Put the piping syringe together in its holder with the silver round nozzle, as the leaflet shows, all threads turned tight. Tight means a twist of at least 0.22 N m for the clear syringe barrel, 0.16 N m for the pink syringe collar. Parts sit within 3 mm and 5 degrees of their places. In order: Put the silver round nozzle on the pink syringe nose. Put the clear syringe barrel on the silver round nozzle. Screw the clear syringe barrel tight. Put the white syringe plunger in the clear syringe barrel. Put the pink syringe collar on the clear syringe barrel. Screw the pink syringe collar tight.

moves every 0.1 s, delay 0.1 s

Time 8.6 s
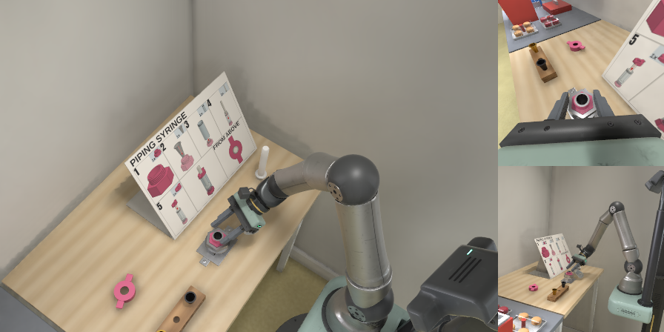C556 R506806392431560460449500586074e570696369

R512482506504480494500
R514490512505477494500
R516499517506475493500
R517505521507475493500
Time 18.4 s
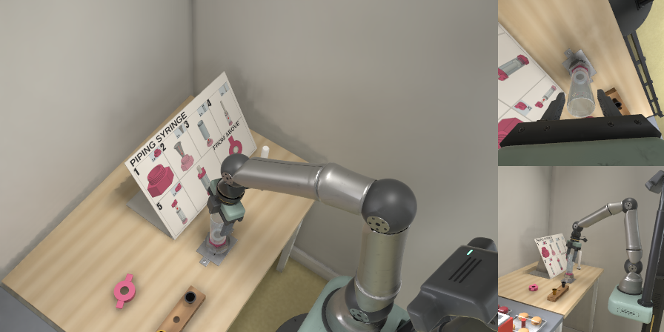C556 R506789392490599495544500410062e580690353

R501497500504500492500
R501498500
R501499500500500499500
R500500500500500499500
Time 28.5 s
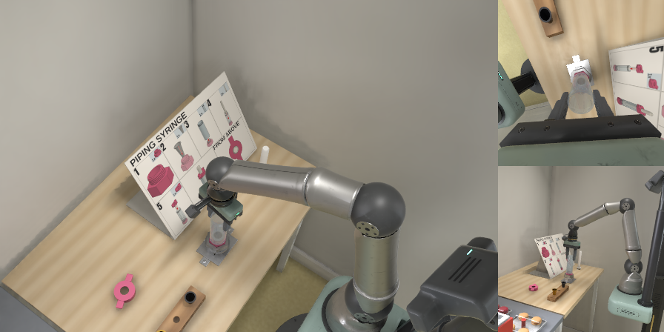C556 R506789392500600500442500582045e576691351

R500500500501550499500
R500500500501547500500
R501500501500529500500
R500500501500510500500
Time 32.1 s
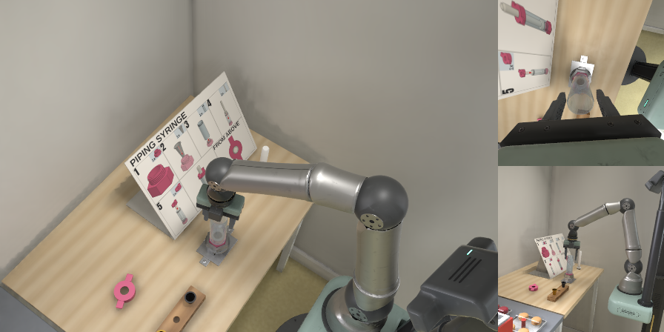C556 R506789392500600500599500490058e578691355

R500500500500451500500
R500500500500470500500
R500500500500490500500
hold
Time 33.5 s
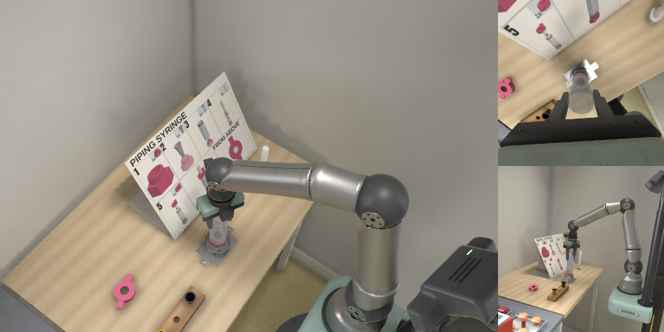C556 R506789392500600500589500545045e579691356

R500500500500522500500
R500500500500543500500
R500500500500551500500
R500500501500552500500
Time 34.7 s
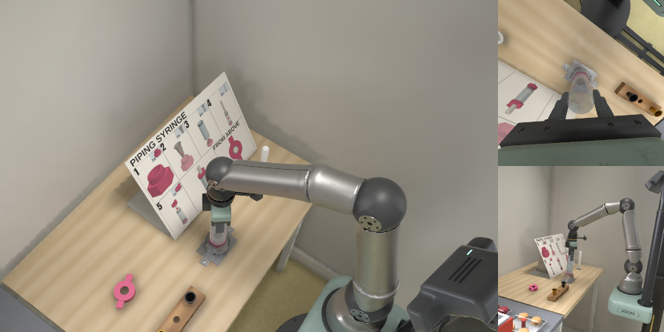C556 R506790392500600499486499401045e577691354

R500500501501552500500
R500500501501553500500
R500500501501553500500
R501500501501553500500
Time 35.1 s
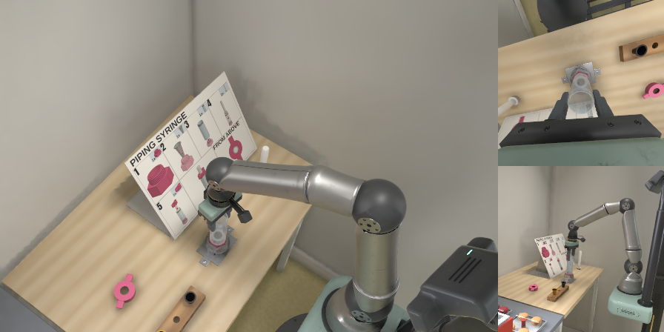C556 R506790392500600499418499442045e577691353

R501500501501553499500
R501501501500552499500
R501501500500552499500
R501500500501553499500
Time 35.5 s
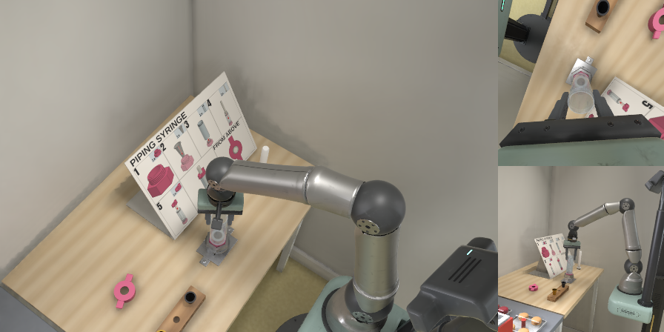C556 R506790392499600499402500520045e576691352

R501500500501553499500
R501500500500553499500
R501500500500553499500
R500501500500553499500e496500495
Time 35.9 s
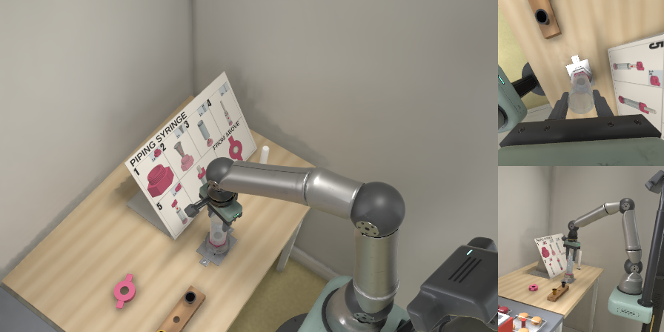C556 R506790392500600500448500585045e576691351

R500501500501553499500
R500500500501549499500
R501500501500530500500
R501500501500510500500
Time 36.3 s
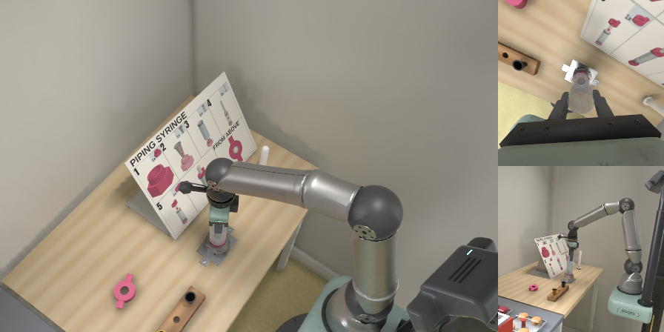C556 R506790392500600499511501599045e575691350

hold
hold
R500500500501500500513
hold
hold
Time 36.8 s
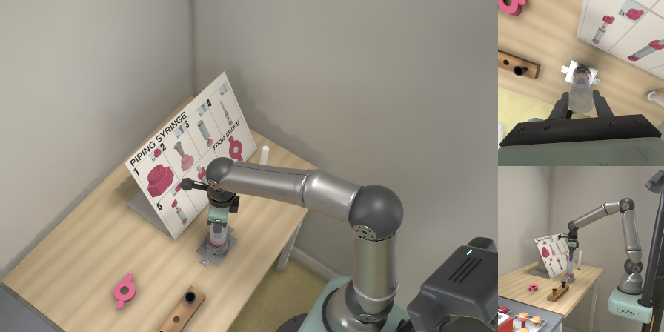C556 R506790392499600500513500599058e575691349

R500500500
R500500500500488499500
R500500500500467499500
R500500500500453500500
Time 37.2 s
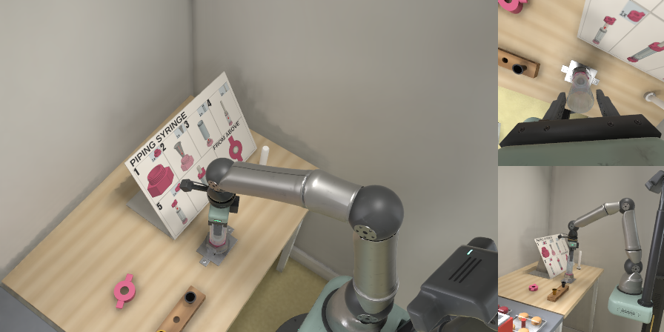C556 R506790392500600500498500600058e575691350

R500500500500448501500
R500500500500448500500
R500500500500448500500
R500500500500448500500
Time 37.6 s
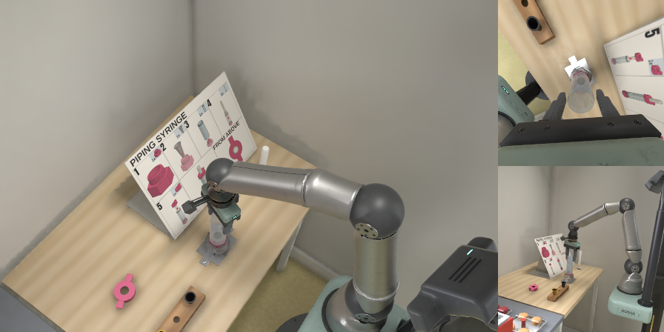C556 R506790392500600500427500569058e576691351

R501500500500448500500
R500500500500448500500
R500500500500448500500
R500500500500449499500
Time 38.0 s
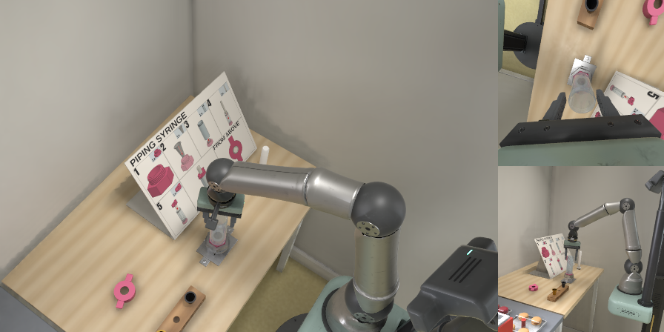C556 R506790392500600500400500495058e576691352

R500500500500449499500
R500500500500448500500
R500500500500448500500
R500500500500448500500
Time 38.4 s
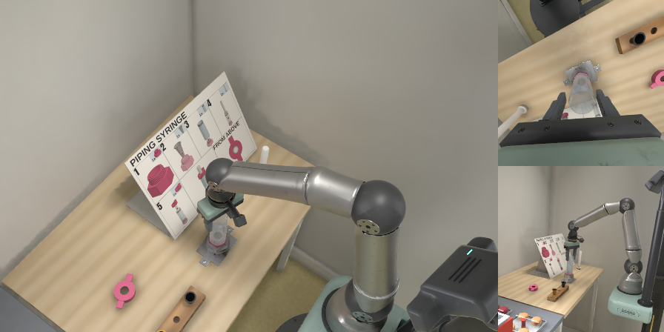C556 R506790392500600500434500425058e577691352

R500500500499448500500
R500500500500448500500
R500500500500448500500
R500500500500449500500
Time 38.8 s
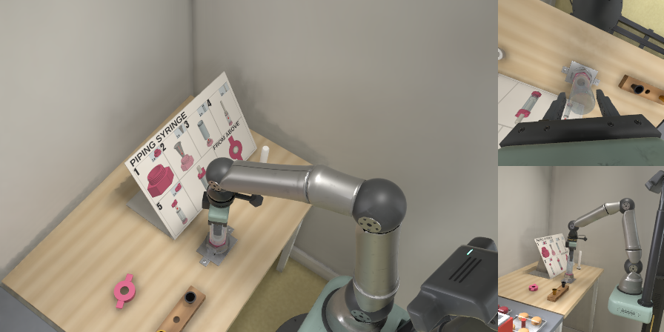C556 R506790392500600500509500400058e577691353

R500500500500449500500
R500500500500448500500
R500500501500448500500
R500500500500448500500
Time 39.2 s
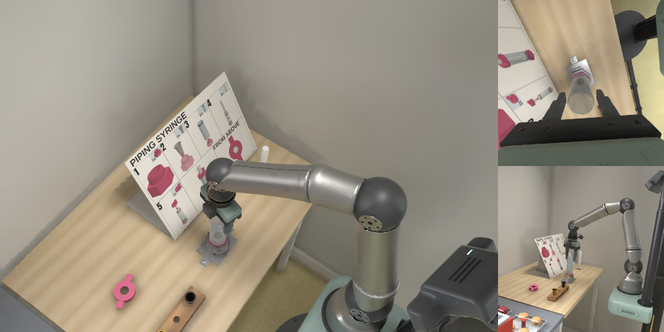C556 R506790392500600500577500437058e577691354

R500500500500448500500
R500500500500460500500
R500500500500482500500
R500500500
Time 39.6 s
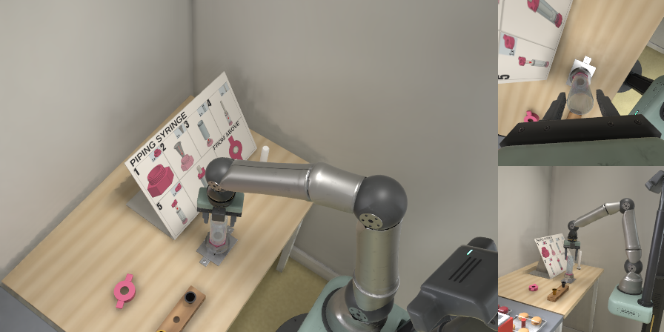C556 R506790392500600500600500497058e578691355

hold
R500500500500500500500
R500500500
hold
R500500500500500500482
hold
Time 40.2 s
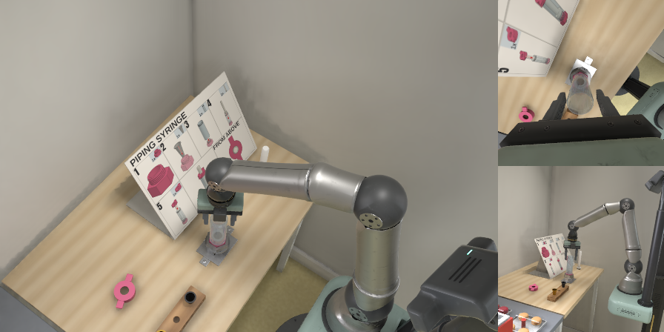C556 R506790392500600500600500498058e578691355

hold
hold
R500500500500512500500
R500500500500532500494
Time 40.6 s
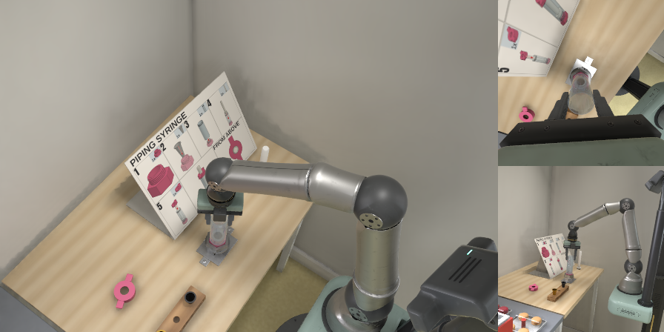C556 R506790392500600500600500496045e578691355

R500500500500546500500
R500500500500550500500
R500500500500550500500
R500500500501550500500
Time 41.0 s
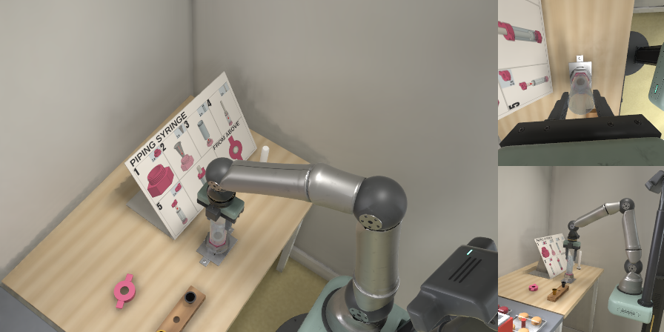C556 R506790392500600499574500433045e577691354

R500500500501550500500
R500500500500550500500
R500500501500550500500
R500500501501550500500
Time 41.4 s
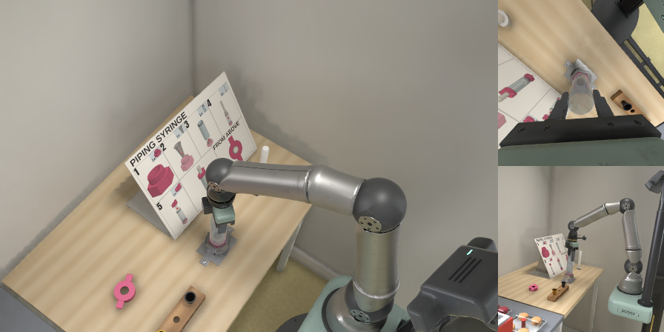C556 R506790392500600499507499400045e577691353

R500500501501551500500
R500500501501551500500
R500500501501550500500
R500501501501550500500
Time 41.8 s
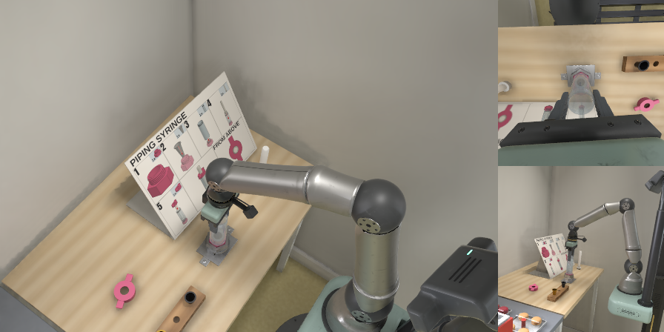C556 R506790392500600499434499425045e577691353

R500501501501550500500
R501501501500550499500
R501501501500550499500
R501501501501550499500
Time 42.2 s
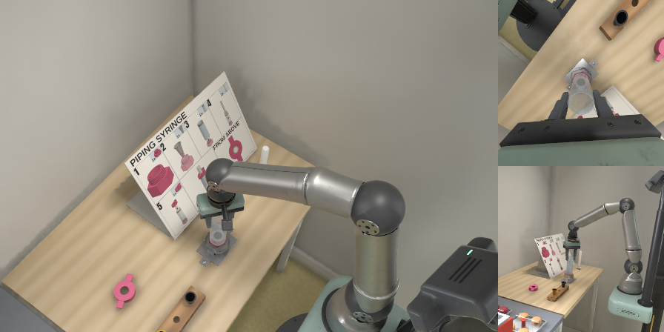C556 R506790392499600499400499492045e576691352

R501501501501550499500
R501501501500550499500
R501501501500551499500
R501501500501551499500
